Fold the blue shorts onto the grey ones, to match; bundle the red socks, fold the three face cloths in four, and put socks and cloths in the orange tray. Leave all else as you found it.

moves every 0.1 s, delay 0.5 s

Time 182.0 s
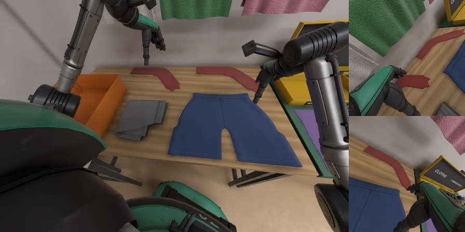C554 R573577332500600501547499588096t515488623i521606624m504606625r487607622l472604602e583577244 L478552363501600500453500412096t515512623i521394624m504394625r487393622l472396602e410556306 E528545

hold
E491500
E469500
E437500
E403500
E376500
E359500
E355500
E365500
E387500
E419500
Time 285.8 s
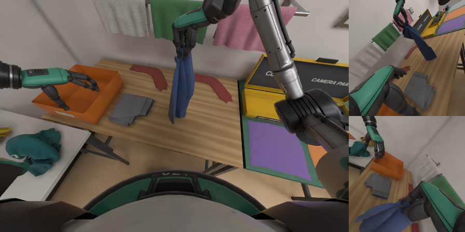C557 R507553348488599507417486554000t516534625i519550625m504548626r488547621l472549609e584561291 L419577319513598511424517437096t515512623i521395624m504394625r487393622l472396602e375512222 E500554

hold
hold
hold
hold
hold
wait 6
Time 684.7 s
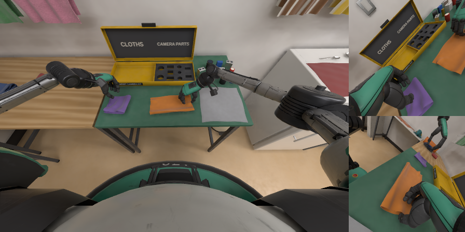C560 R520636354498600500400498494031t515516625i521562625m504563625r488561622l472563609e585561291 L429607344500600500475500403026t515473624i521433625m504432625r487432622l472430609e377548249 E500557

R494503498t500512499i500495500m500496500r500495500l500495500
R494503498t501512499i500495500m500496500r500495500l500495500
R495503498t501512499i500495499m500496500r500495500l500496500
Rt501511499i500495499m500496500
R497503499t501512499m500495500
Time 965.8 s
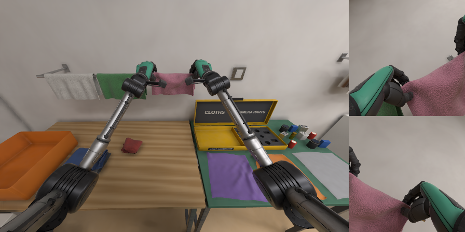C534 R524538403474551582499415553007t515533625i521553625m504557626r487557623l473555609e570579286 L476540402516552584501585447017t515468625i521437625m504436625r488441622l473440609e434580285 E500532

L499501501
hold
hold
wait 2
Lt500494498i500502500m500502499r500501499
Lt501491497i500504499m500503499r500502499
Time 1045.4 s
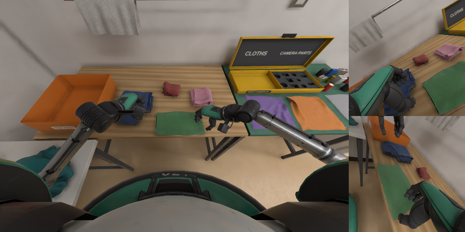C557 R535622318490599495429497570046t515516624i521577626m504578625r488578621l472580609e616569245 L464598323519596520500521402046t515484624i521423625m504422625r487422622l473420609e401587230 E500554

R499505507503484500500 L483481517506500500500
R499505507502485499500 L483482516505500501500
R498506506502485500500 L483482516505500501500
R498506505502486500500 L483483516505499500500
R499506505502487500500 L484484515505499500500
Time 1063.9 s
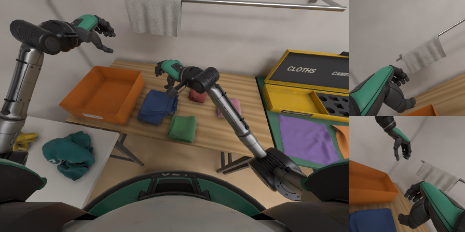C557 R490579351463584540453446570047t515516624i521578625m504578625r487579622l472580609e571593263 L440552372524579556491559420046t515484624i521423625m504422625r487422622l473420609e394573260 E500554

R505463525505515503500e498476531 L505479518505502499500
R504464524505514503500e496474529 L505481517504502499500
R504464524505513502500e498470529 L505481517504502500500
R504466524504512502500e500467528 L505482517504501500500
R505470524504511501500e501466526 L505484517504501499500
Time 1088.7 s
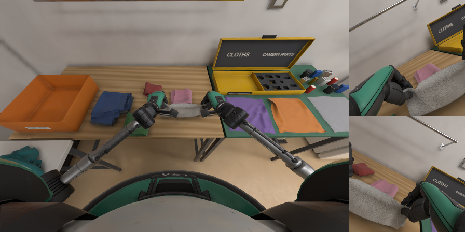C557 R539617343478589540501459591001t514532625i522548625m503549626r488549620l473548609e605583234 L489617343522589540500541409001t514467625i521450625m503451626r488456620l472449609e414594244 E500554

R500511485502500500500 L501511485e498500486
R500511486502500500500 L500511486501500500500e497499488
R499510487 L500510486501500500500e498499487
R499509487501500500500 L500510487502500500500e499500487
R500508487 L500509488e500500487
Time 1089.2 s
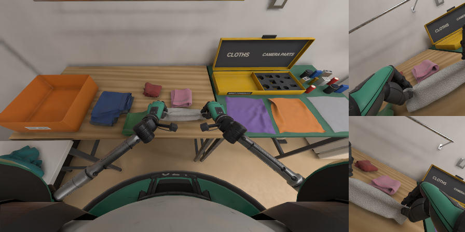C557 R539624334478587543500456590001t514532625i522548625m503549626r488549620l473548609e603585224 L489624335523587543499544410001t514467625i521450625m503451626r488456620l472449609e413595235 E500554

R500509487501500500500 L500509488501500500500e500499488
R500508489502500500500 L500507488501500500500
R500507490 L500507489501500500500m502509495
R500506491501500500500 L500507491501500500500
R500506492502500500500 L500506493502500500500
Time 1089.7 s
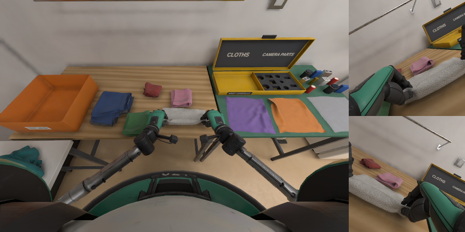C557 R539629327478586546500453588001t514532625i522548625m503549626r488549620l473548609e600585215 L489629327523586546499547412001t514467625i521450625m503451626r488456620l472449609e412594228 E500554

R500506493 L500505493
hold
hold
L500500500
R500500500
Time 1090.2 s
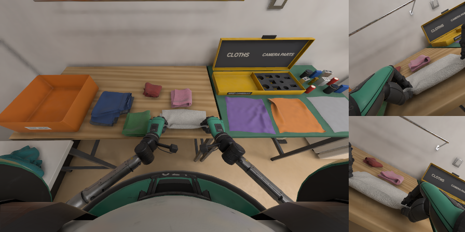C557 R539633322478585548500451587001t514532625i522548625m503549626r488549620l473548609e595586207 L489633322523585547499549413001t514467625i522450625m504451626r488456620l472449609e413594223 E500554

Lt504469488
R500500499499500500500t503521492i498494497m501499497r500506501l498506501 L500501499499500500500t503479492i499508496m500501497r499493501l499495501
R500500499497501499500t502503498i499511501m501511499r500516502l498517502 L500501498497500501500t501498497i500489501m500489499r499483502l498486502
R500500498495501499500t501490499i500521501m500524501r500520501l500524501 L500501498495500501500t501511499i499480500m500483500r498474502l500480501
R499500498494501499500t502487500i500522500m501520500r500514500l501519500 L500500498494499501500t501515500i499479499m500480500r500481501
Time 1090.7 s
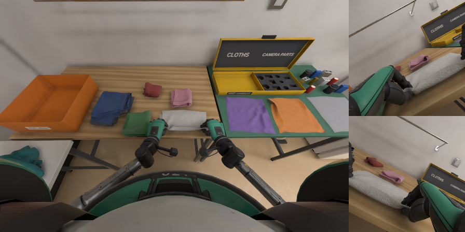C557 R539634320478585549500450587001t514532625i522548625m503549626r488549620l473548609e594586206 L489634321523585548500550413001t514467625i522450625m504450626r488456620l472449609e413594222 E500554

R500500498493500500500t501486500i500520498m501515499r500510500 L499499498493499500500t500516501i499483499m500484500r501490499l501492499
R500499497492500500500t500494500i500508499m501505498l501506499 L499499498492500500500t500507500i500493499m500492499r501494499l501494499
R501499497490500500500t500499500i500502500m500501500 L499499498490500500500t500502500i500499500m500498500
R500499498488500500500e518492523 L500499498489500500500m500501500
R501499498488500500500 L500499498488500500500t500499500
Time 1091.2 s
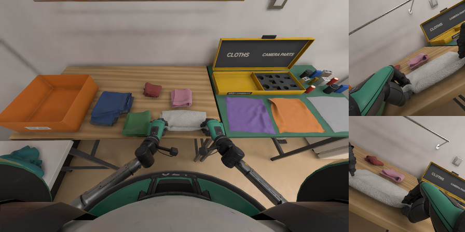C557 R539634320479587544501455589018t515530624i521561626m503565626r488566622l471567610e597585209 L489635320522587544499545411017t515469624i521437626m504438626r487436622l471433610e412594223 E500554

R501499497488500500500i500499500 L499499498488500501500i500501500
R500499496489499500500 L499499497489500501500
R500499495490499500500 L499499495491500500500
R501498495491500500500 L499498495492500500500
R501498495492500500500 L498498495492500500500
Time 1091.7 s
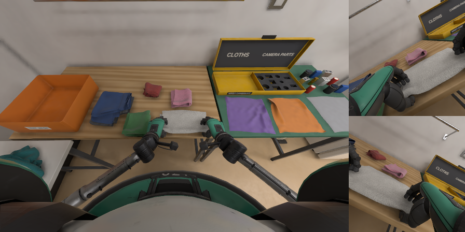C557 R539634318479593529501471596037t515521624i521573625m504573626r488573622l473575609e606581218 L489635318521593529500530404038t515480624i521427625m504427625r488427621l473425609e411594228 E500554

R501498494493500500500 L498498495492500500500
R502498494493500500500 L499498495493500500500
R502498495494500500500 L499498495494500500500
R501498496494500500500 L499498495494500500500
R501498496495500500500 L498498496495500500500
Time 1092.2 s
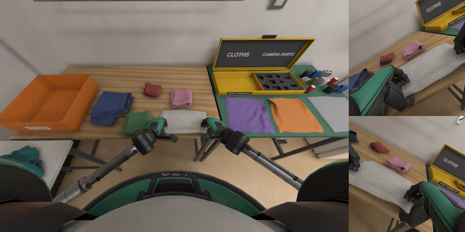C557 R540634315479597511501489599037t515521624i521572625m504573626r488573622l473575609e609579224 L489634315521597511499512401037t515479624i521427625m504427625r488427621l473425609e410593232 E500554

R502498496496499500500 L498498496496500500500
R502498496497500500500 L498498496496500500500
R502497496497500500500 L498497496
R502495497 L498495497
R501492497500500500500 L498493497
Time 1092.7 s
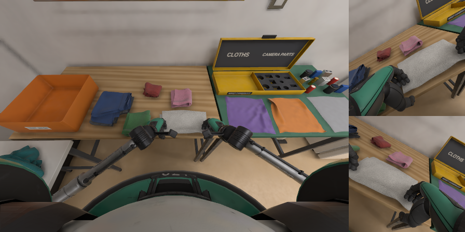C557 R540633312479598500501500600037t515521624i521572625m504573626r488573622l473575609e611577227 L488634312521598500499500400037t515479624i521427625m504427625r488427621l473425609e410593234 E500554

R501489497502500500500 L498489498501500500500
R502487497 L499486497502500500500e495497502
R502484498503500500500 L499484497503500500500
R502483499504500500500e507490500 L499484498504500500500
R500489499e505493501 L499489499
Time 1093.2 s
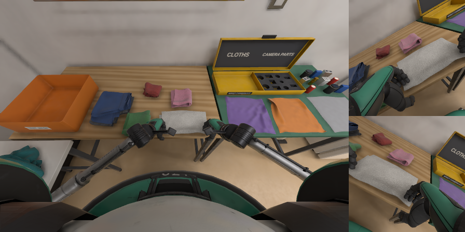C557 R541632309479598495501505600037t515521624i521572625m504573626r488573622l473575609e613575227 L487632310521598496499496400037t515479624i521427625m504427625r488427621l473425609e409593234 E500554

hold
hold
hold
hold
R501498501500497499500t500497500i500503500m500503500r500503500l500502500 L497497501t500503500i500497500m500497500r500496500l500497500
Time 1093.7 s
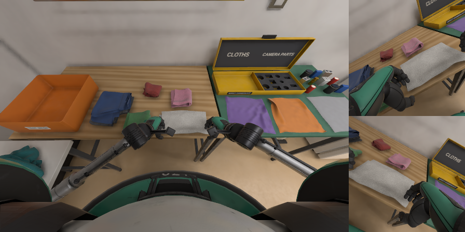C557 R542624308479598501501500600037t515521624i521572625m504573626r488573622l473575609e616570226 L486624309521598500499501400037t515479624i521427625m504427625r488427621l473425609e407591233 E500554

R501497503500493499500t500495500i500505500m500505500r500505500l500504500 L493495502501500501500t500505500i500495500m500495500r500495500l500495500
R500497505501490499500 L491494503
R499497506501489499500 L490494503501500500500
R500497506501489498500 L489493503502500500500
R500497506501488498500 L488492503
R500497506501487499500 L486491504501500501500
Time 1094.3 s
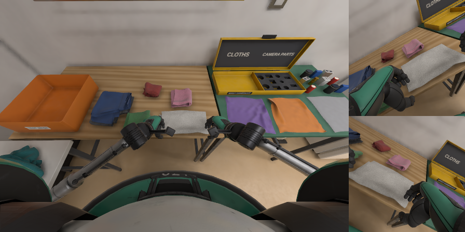C557 R542623309480598500498500600039t515520624i521574625m504574626r488574622l473576609e617569228 L485623309521598501499501400039t515480624i521426625m504426625r488425621l473423609e406591234 E500554

R499497507501486499500 L485491505502500501500
R499498507501485498500 L484491505502500501500
R500498507501484498500 L484491505502500501500
R500498507501484499500 L483491506502500501500
R500498508502483499500 L481490506502500501500
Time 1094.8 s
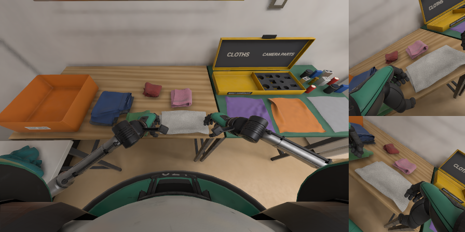C557 R542622312483599497477499597046t515516624i521577625m504577626r488577622l473579609e620565233 L479619311520598503499503400046t515484624i521423625m504422625r488422621l473420609e401587233 E500554

R499499508502483499500 L480490506502500501500
R499500508502483499500 L480490507502500501500
R499500508502483499500 L479491508502500501500
R500500508502482499500 L479491508503500501500
R500501507502482499500 L478491507
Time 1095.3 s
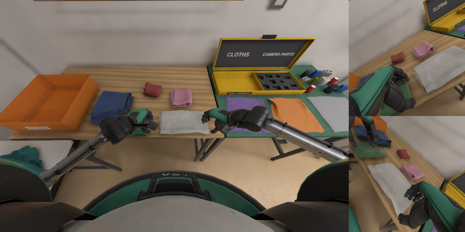C557 R542621315487599495450498587046t515516624i521577625m504577626r488577622l473579609e621561239 L471615314519598507499507400046t515484624i521423625m504422625r488422621l473420609e394581232 E500554

R500502508503483499500 L477491508502500501500e484476498
R499503507503483500500 L477492508502499501500e485476498
R499504507502483500500 L477492508503499502500
R499505507502483500500 L477492509
R499505507502484500500 L478492509502500501500
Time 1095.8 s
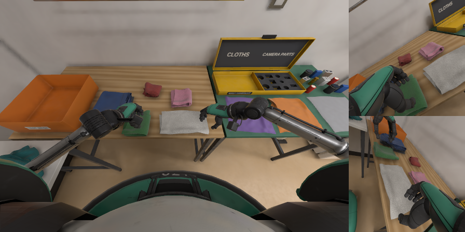C557 R542621320491600495425497566046t515516624i521577625m504578626r488577622l473579609e620563245 L460610318517598511499512401046t515484624i521423625m504422625r488422621l473420609e386572231 E500554

R500506507503485500500 L478493509502500501500
R500506506502486500500 L478494508502500502500
R500506505502486500500 L480494508502500502500
R500506505502487500500 L481494508502500501500
R500507505502488500500 L482494507502500501500
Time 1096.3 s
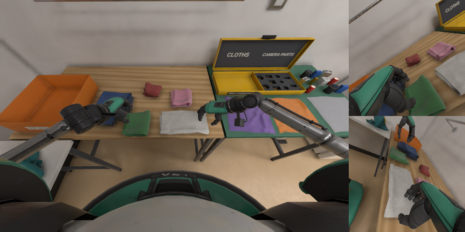C557 R542623324493600497408495540046t515516624i521577625m504577626r488577622l473579609e616567251 L447606323515598515499515401046t515484624i521423625m504422625r488422621l473420609e379560230 E500554

R499506505501489501500 L483495506502499501500
R500505504501490500500 L484496506
R500504503501492500500 L486497505501500501500
R500503502501495500500 L492498503
L497499501
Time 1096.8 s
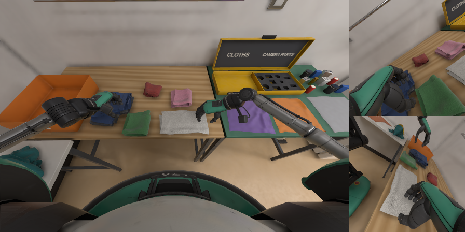C557 R542627327494600499401494515046t515516624i521577625m504577626r488577622l473579609e611571256 L436603327512597518499519402046t515484624i521423625m504422625r488422621l473420609e376551228 E500554

hold
hold
hold
hold
R500501500
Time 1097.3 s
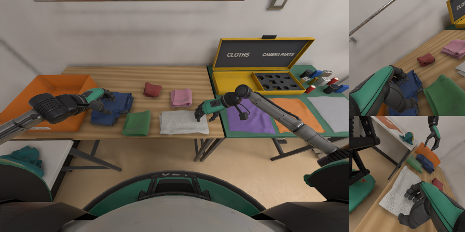C557 R541629328493600500400493501046t515516624i521577625m504578626r488577622l473579609e608573259 L430601329511597520499521402046t515484624i521423625m504422625r488422621l473420609e376551226 E500554

R500503500500500501500
R500505500
R499506501
R499506500500500501500
R500506500
R500505500
R499505500
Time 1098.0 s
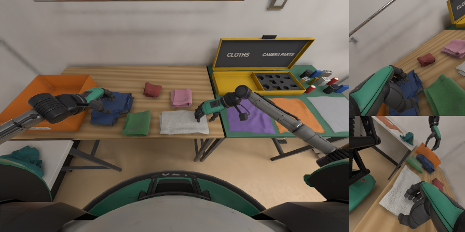C557 R541630329493600500400493501046t515516624i521577625m504578626r488577622l473579609e608573259 L430601329511597521499521402046t515484624i521423625m504422625r488422621l473420609e376551226 E500554

R500506500
R500506500
R500505500
R500504500
R500503500
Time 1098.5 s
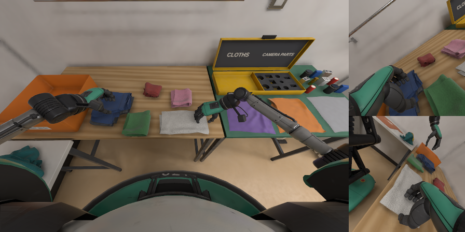C557 R541634329492600500400492501046t515516624i521577625m504578626r488577622l473579609e607574259 L430601330511597521499521402046t515484624i521423625m504422625r488422621l473420609e376551226 E500554

R500502500
hold
hold
hold
R500502500
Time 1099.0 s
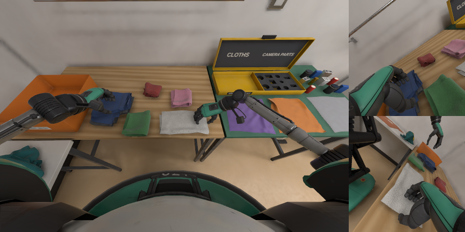C557 R541636329492600500400492501046t515516624i521577625m504577626r488577622l473579609e606575259 L430601330511597521499521402046t515484624i521423625m504422625r488422621l473420609e376551226 E500554

hold
R500502500
R500502500
R500503500m499500500
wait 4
R500503500500501501500t500505500i500495500m500495500r500495500l500495500
